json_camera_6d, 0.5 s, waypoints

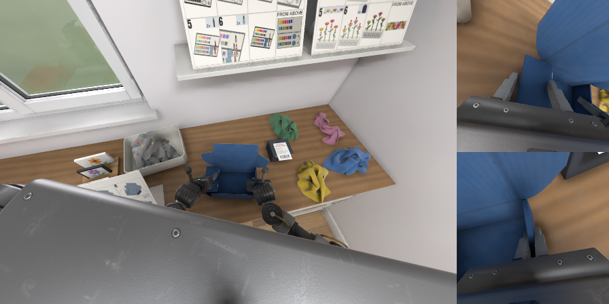R 143 148 808, 2 -9 100, 100 3 -2, 9. L -97 122 780, 29 -23 93, 93 -17 -33, 62. Base. Head 12 58. Camera 808, 0 -53 -85
{"right": {"position": [0.143, 0.148, 0.808], "rotation": [0.029, -0.996, -0.090, 0.999, 0.031, -0.018], "gripper": 0.009}, "left": {"position": [-0.097, 0.122, 0.780], "rotation": [-0.233, -0.959, -0.161, 0.927, -0.168, -0.334], "gripper": 0.062}, "base": [0.000, 0.000, 0.000], "head": [0.209, 1.012]}

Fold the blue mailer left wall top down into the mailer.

{"right": {"position": [0.144, 0.149, 0.810], "rotation": [0.026, -0.996, -0.086, 1.000, 0.027, -0.014], "gripper": 0.000}, "left": {"position": [-0.097, 0.122, 0.781], "rotation": [-0.230, -0.960, -0.158, 0.927, -0.167, -0.335], "gripper": 0.034}, "base": [0.000, 0.000, 0.000], "head": [0.211, 1.009]}
